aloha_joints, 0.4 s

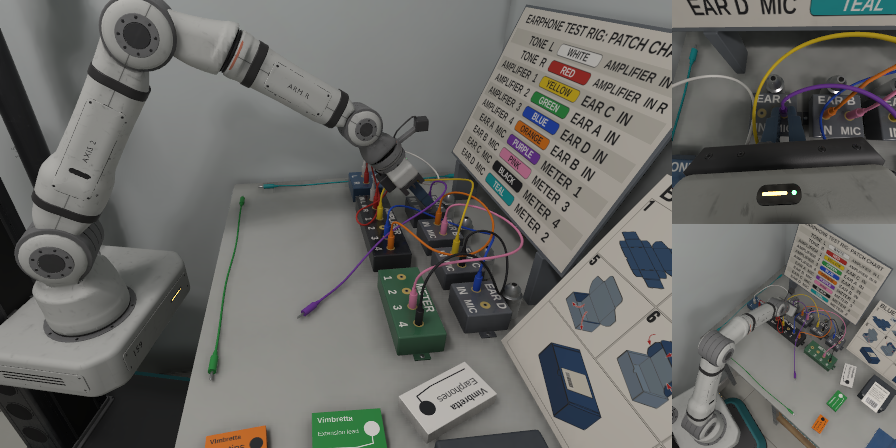R joints -22 27 96 -5 17 5, 702 255 860, 61 22 -76, 36 -93 1, 10. Torso joints 293. Camera 640 -533 1281, -14 84 -53, 99 15 -1
[-0.386, 0.477, 1.671, -0.084, 0.293, 0.090, 0.09, 0.293]

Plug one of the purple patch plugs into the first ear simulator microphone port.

[-0.387, 0.481, 1.659, -0.079, 0.325, 0.085, 0.23, 0.293]
